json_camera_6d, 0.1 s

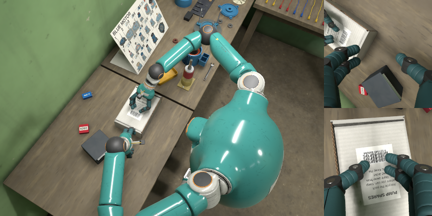R -124 0 1320, -42 71 57, -83 -55 7, 24, tips 0 -23 146, 12 20 147, -12 18 147. L -135 150 1156, 12 6 99, 4 100 -6, 58, tips 0 38 145, 12 -37 146, -12 -37 147. Base. Camera 2086, 5 -46 -89
{"right": {"position": [-0.124, 0.000, 1.320], "rotation": [-0.359, 0.445, -0.820, -0.834, -0.548, 0.067], "gripper": 0.024, "thumb": [0.000, -0.023, 0.146], "index": [0.012, 0.020, 0.147], "middle": [-0.012, 0.018, 0.147]}, "left": {"position": [-0.135, 0.150, 1.156], "rotation": [0.992, -0.046, -0.120, 0.039, 0.997, -0.061], "gripper": 0.058, "thumb": [0.000, 0.038, 0.145], "index": [0.012, -0.037, 0.146], "middle": [-0.012, -0.037, 0.147]}, "base": [0.000, 0.000, 0.000]}

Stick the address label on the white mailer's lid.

{"right": {"position": [-0.132, 0.016, 1.317], "rotation": [-0.360, 0.444, -0.820, -0.834, -0.548, 0.069], "gripper": 0.024, "thumb": [0.000, -0.022, 0.145], "index": [0.012, 0.020, 0.147], "middle": [-0.012, 0.019, 0.147]}, "left": {"position": [-0.136, 0.150, 1.157], "rotation": [0.992, -0.046, -0.120, 0.038, 0.997, -0.062], "gripper": 0.059, "thumb": [0.000, 0.038, 0.145], "index": [0.012, -0.037, 0.146], "middle": [-0.012, -0.037, 0.147]}, "base": [0.000, 0.000, 0.000]}
